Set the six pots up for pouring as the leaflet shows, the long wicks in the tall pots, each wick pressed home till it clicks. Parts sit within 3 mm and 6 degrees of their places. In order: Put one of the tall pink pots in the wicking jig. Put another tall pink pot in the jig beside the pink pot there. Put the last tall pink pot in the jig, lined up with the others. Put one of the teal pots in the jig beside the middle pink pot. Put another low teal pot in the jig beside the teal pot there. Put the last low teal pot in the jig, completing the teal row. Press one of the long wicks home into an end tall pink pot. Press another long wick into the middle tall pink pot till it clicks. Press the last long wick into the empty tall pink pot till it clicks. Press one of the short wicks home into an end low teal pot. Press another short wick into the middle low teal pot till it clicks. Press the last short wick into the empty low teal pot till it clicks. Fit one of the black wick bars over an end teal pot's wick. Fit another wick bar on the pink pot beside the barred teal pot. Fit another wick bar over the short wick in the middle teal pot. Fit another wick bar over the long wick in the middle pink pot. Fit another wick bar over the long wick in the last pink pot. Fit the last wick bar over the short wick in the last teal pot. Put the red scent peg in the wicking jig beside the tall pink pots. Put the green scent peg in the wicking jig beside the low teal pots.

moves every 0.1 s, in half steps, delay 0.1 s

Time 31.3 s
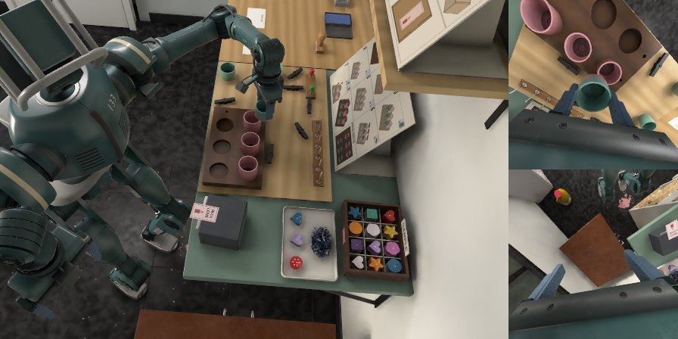C558 R426682298500600500548500588110e352644300 L514722440501600499463501593054e484694505

L407510455
L409526456
L418544461e510504487
L429560465e510510487
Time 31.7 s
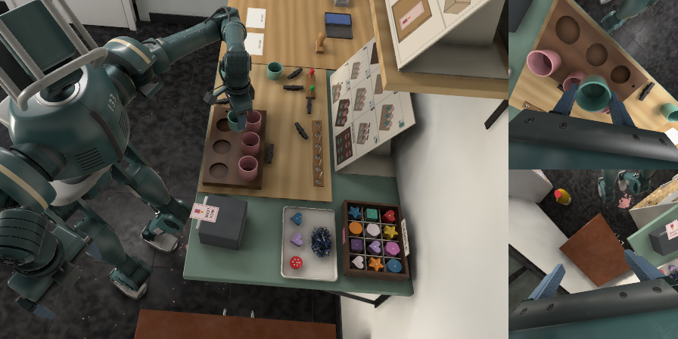C558 R426682298500600500548500588110e352644300 L494725431501600500463501593054e486694502

L448570476e507516491
L472568486e501518497
L489550494
L496530500
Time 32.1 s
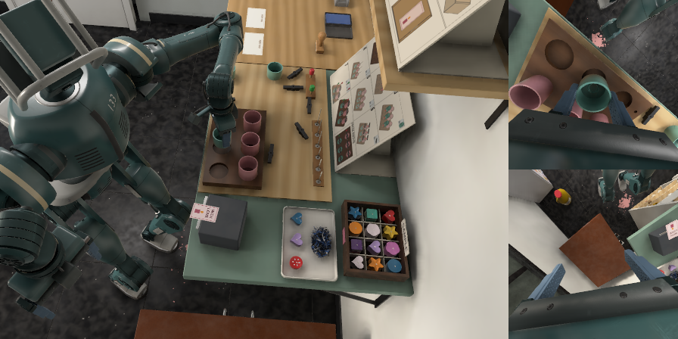C558 R426683298500600500548500588110e352644300 L485739426501600500463500593054e487697500

L498514501
L500504500
hold
hold
L500502500
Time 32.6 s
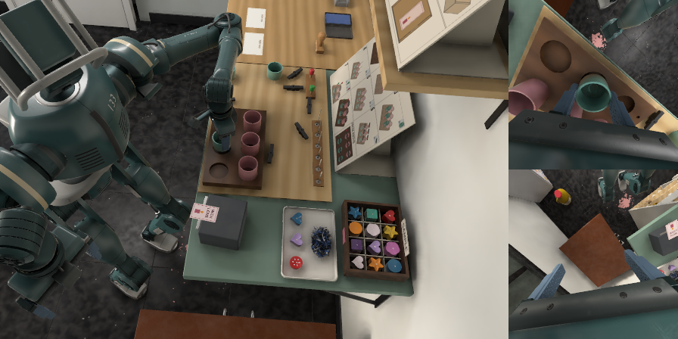C558 R426682298500600500548500588110e352644300 L485742426501600499463501593054e487698501

L500506500
L500510500
L500512500
L500510500
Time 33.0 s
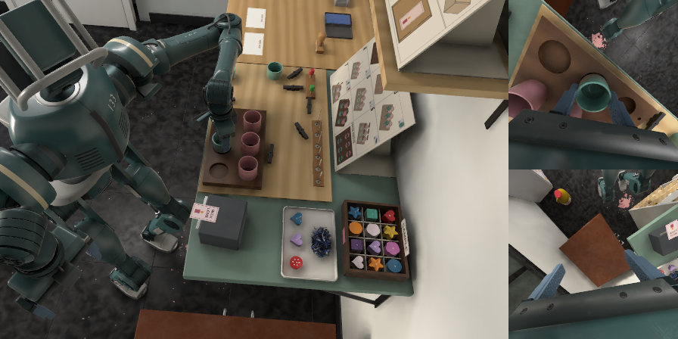C558 R426682298500600500548500588110e352644300 L485743426500600499463501593054e486699501

L500510500
L500512500
L500512500
L500510500
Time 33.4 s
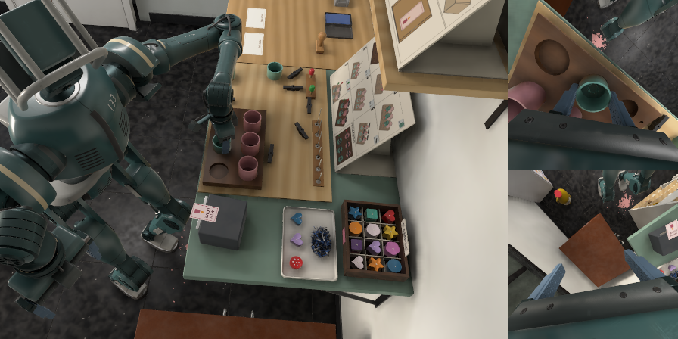C558 R426682298500600500548500588110e352644300 L485746426501600499463501593054e486700501

L500508500
L500506500
hold
hold
L500502500500500500515
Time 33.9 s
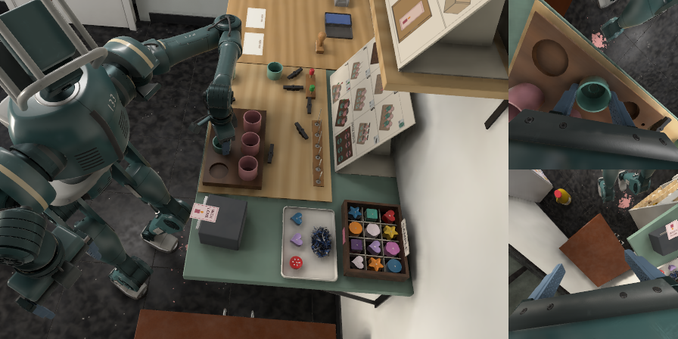C558 R426682298500600500548500588110e352644300 L485747426500600499463501593054e486700501

hold
hold
hold
L500496500
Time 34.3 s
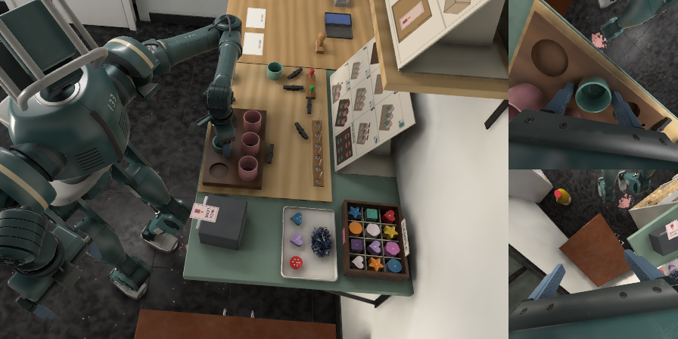C558 R426683298500600500548500588110e352644300 L485748426500600499463501593069e486700501

L500482500
L500470504
L502462519
L502462540502500499503
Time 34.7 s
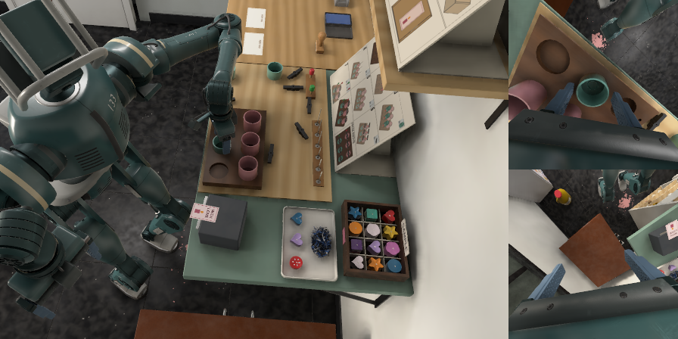C558 R426683298500600500548500588110e352644300 L485743427501600499463501593069e486699502

L501472569
L503484592
L503490603
L502494606
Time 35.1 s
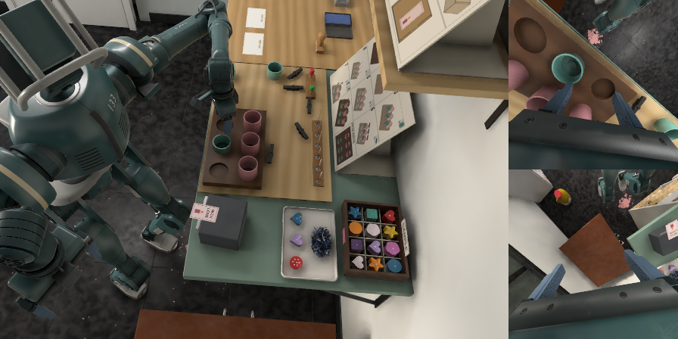C558 R426682298500600500548500588110e352644300 L485738444501600500463501593072e475696514

L501498604500502500500
L502500606e382496555
L502500606e385498541
L504500605e393498529
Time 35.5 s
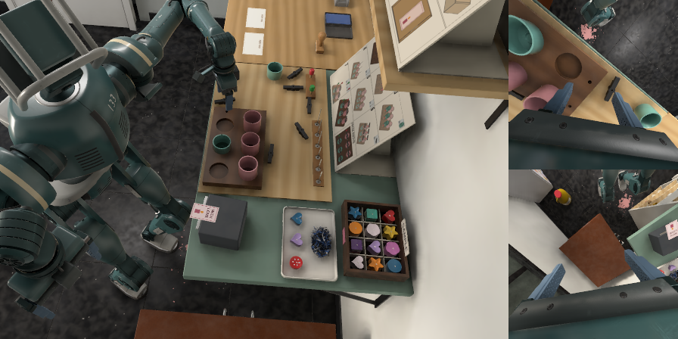C558 R426683298500600500548500588110e352644300 L485737464501600499464501593072e449694529

L504502605
L502504606
L503508608
L502510601e441506499
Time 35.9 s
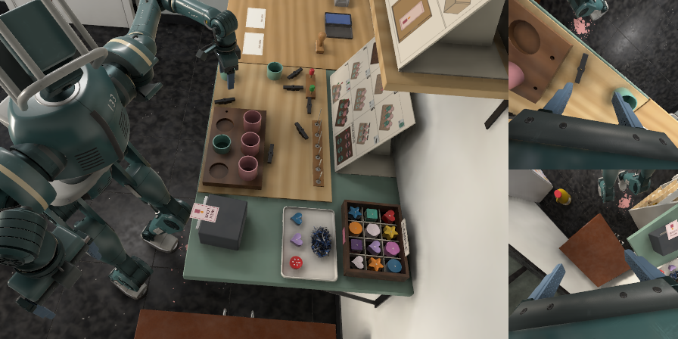C558 R426683298500600500548500588110e352644300 L486738490502600499464502593072e426694534

L503510588
L501510569
L501512548
L502510525
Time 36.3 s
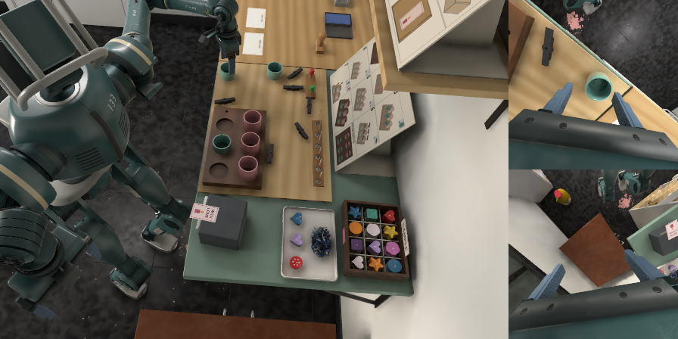C558 R426682298500600500548500588110e352644300 L486740508502600499464501593072e415694533

L502504510
hold
L500500500
hold
L500504500
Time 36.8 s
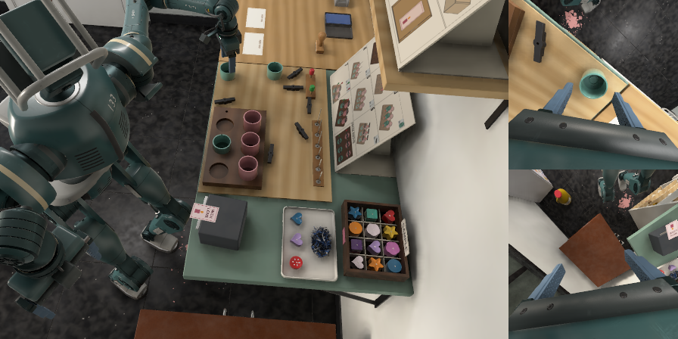C558 R426682298500600500548500588110e352644300 L486741510502600500464501593072e414694533

L497514499
L497524499
L499534498
L499538498
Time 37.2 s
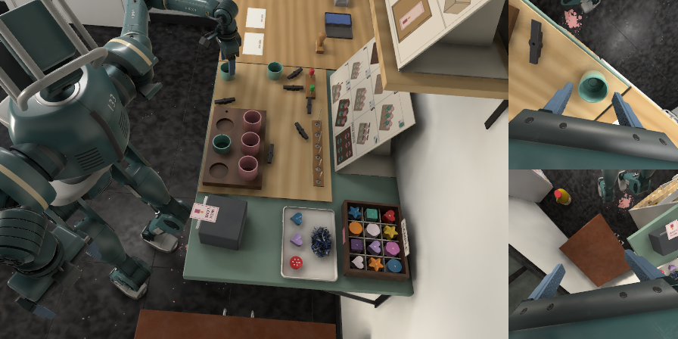C558 R426682298500600500548500588110e352644300 L486744510502600500464501593072e413694533

L498528501
L498518501e502506499
Le500508500
hold
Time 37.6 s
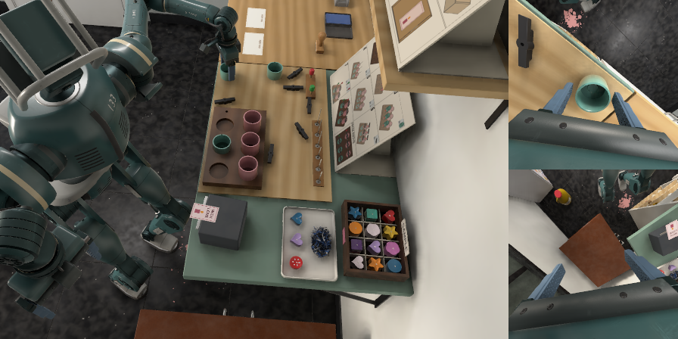C558 R426682298500600500548500588110e352644300 L486751510502600500464501593072e413694533

hold
L500500500500500500476
hold
hold
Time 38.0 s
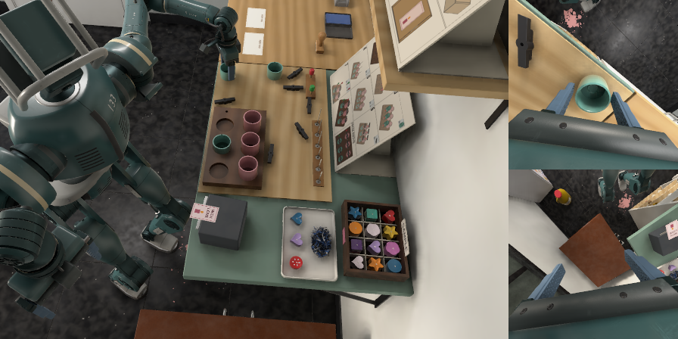C558 R426682298500600500548500588110e352644300 L486751510502600500464501593063e413695533

hold
hold
hold
L501496497
L501486493
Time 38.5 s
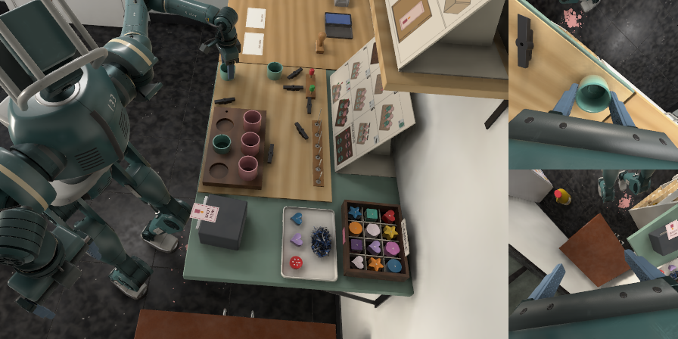C558 R426682298500600500548500588110e352644300 L486751510502600500464501593055e413695533

L500478480
L500472454
L499472431
L500476413e549504503
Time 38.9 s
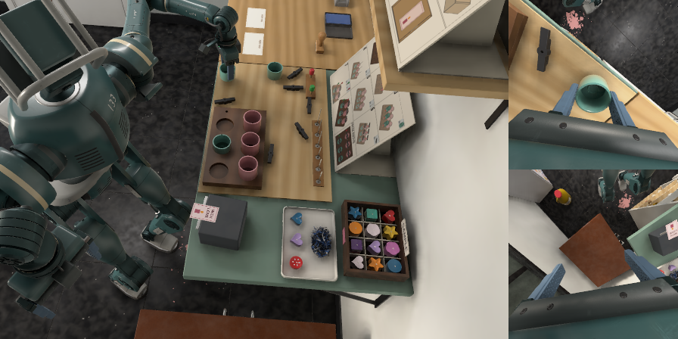C558 R426682298500600500548500588110e352644300 L486746503502600500463501593055e415694533

L499482407e563506499
L499486402e573500497
L499488402e582504493
L499490402498500501500
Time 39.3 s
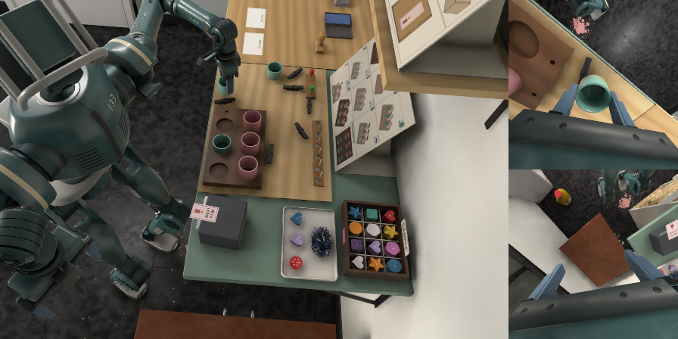C558 R426683298500600500548500588110e352644300 L486742482501600500464500593055e428694534

L499494402
L499496402
L500498409
L501502421
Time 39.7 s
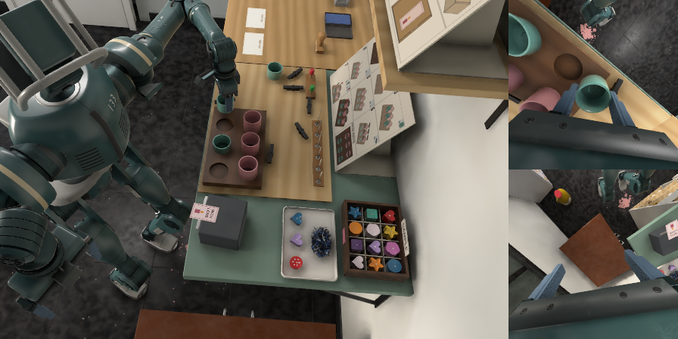C558 R426682298500600500548500588110e352644300 L486740463501600500464500593055e450695529

L500506439
L498508460
L499508478
hold
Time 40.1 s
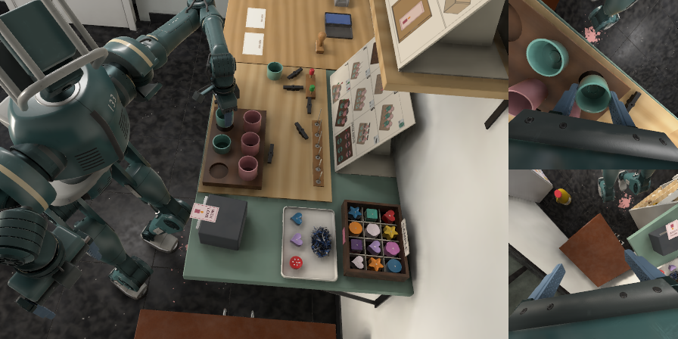C558 R426683298500600500548500588110e352644300 L486742449501600500464501593055e465696521

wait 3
L500500500
L499506498
L499510498
L499510498
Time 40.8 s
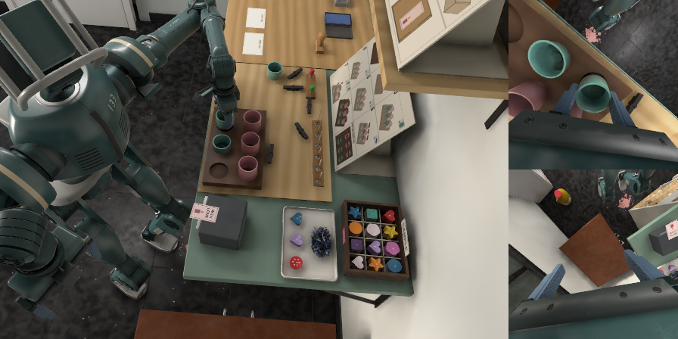C558 R426682298500600500548500588110e352644300 L486743448501600499463501593055e466696521

L500510500
L500510500
L500510500
L500512500
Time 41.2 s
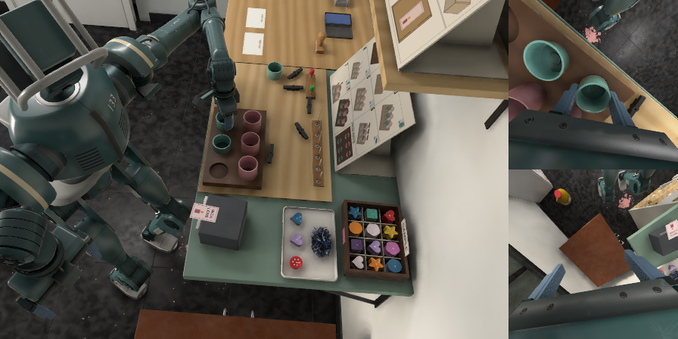C558 R426682298500600500548500588110e352644300 L486745448501600499463501593055e466696521

L500512500
L500510500
hold
hold
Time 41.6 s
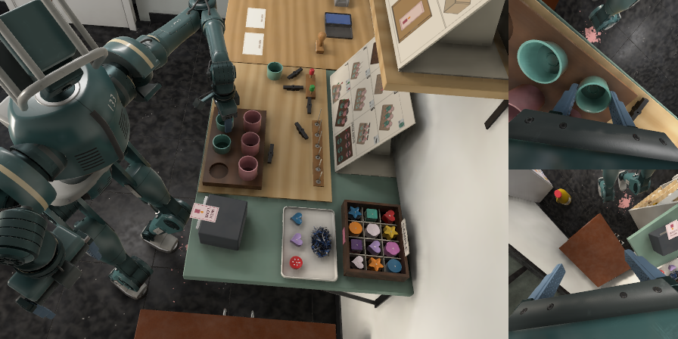C558 R426682298500600500548500588110e352644300 L486747448501600499463501593055e466697521

L500500500500500500515
hold
hold
hold
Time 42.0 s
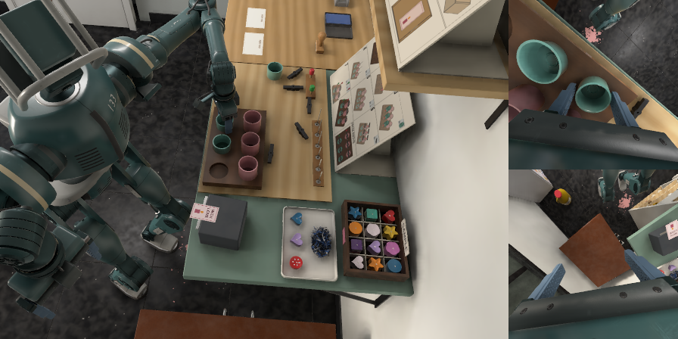C558 R426683298500600500548500588110e352644300 L486748448501600500463501593067e466697521

L500498500
L500486500
L501468502
L506448508
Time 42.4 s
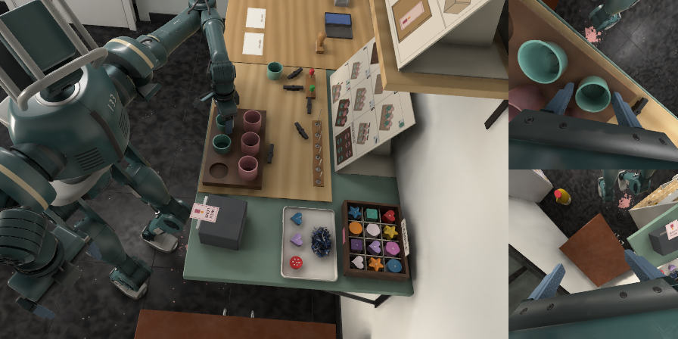C558 R426682298500600500548500588110e352644300 L486747448501600500463501593070e466696521

L515438520500500500503
L529446542
L544458566
L551474578501500502500
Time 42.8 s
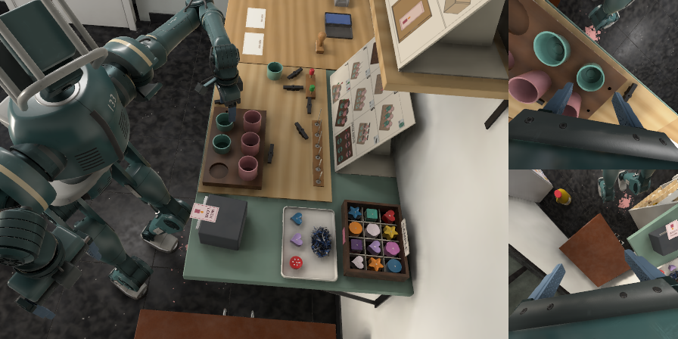C558 R426683298500600500548500588110e352644300 L489734453501600499464501593073e463695523

L555488583
L559498586
L556504585e473504514
L556508585e481508511
